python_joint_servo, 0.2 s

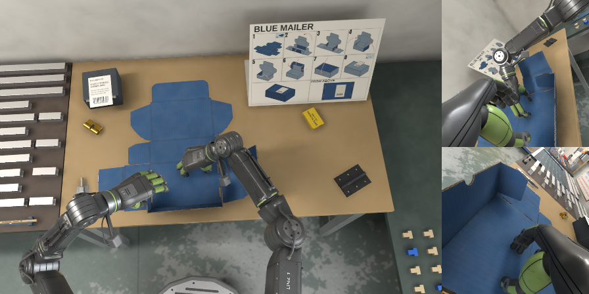R joints 76 7 -71 48 102 -75 -65, 558 30 17, 0 1 -100, -16 99 1, 49, tips 16 13 124, 24 77 125, 6 76 124, -10 42 61, -21 40 55. L joints 44 42 -19 126 74 -81 4, 431 128 171, 20 -25 -95, -58 75 -31, 57, tips 15 -10 125, 21 -84 125, 4 -80 125, -12 -82 122, -28 -85 109. Torso joints 298. Base. Camera 176 -85 1290, 35 3 -94, 8 -100 0
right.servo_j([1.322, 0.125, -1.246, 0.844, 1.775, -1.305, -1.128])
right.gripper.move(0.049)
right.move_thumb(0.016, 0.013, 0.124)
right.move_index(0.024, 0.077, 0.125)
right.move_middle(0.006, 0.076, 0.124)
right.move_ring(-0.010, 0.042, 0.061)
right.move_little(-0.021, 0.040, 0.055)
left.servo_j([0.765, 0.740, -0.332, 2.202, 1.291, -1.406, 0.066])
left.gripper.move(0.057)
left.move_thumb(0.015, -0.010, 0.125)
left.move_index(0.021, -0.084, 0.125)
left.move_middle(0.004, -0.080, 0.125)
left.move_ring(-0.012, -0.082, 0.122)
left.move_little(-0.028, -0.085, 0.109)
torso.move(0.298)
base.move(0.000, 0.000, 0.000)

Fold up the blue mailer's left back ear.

right.servo_j([1.292, 0.124, -1.253, 0.829, 1.769, -1.289, -1.156])
right.gripper.move(0.034)
right.move_thumb(0.015, 0.020, 0.124)
right.move_index(0.023, 0.076, 0.125)
right.move_middle(0.006, 0.076, 0.125)
right.move_ring(-0.010, 0.041, 0.060)
right.move_little(-0.022, 0.040, 0.055)
left.servo_j([0.767, 0.738, -0.334, 2.197, 1.291, -1.406, 0.063])
left.gripper.move(0.065)
left.move_thumb(0.015, 0.008, 0.124)
left.move_index(0.016, -0.102, 0.125)
left.move_middle(0.005, -0.047, 0.091)
left.move_ring(-0.011, -0.045, 0.092)
left.move_little(-0.022, -0.050, 0.096)
